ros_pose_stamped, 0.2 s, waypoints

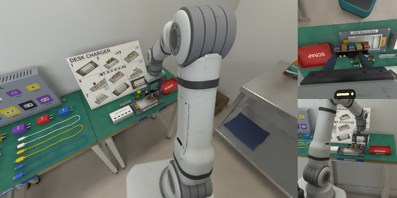R 543 18 870, 1 0 -100, -41 91 0, 68. Camera 1 138 1390, 66 -11 -74, -16 -99 0
pose: {position: {x: 0.5427, y: 0.0185, z: 0.8704}, orientation: {x: -0.209, y: 0.978, z: 0.001, w: 0.007}}
gripper: {position: 0.0682}

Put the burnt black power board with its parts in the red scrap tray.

pose: {position: {x: 0.5752, y: -0.0291, z: 0.8710}, orientation: {x: -0.206, y: 0.979, z: -0.002, w: 0.008}}
gripper: {position: 0.0584}
